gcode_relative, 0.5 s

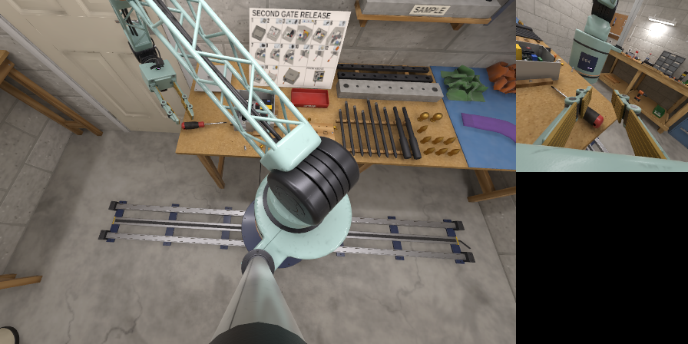R 607 34 908, -94 21 -27, 14 96 25, 52. Base. Head -45 69. Camera 20 170 1557, 26 -26 -93, -71 -71 0

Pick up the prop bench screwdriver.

G91 G1 X5.8 Y2.8 Z0.6 A-5.7 B5.5 C32.0 S51.9
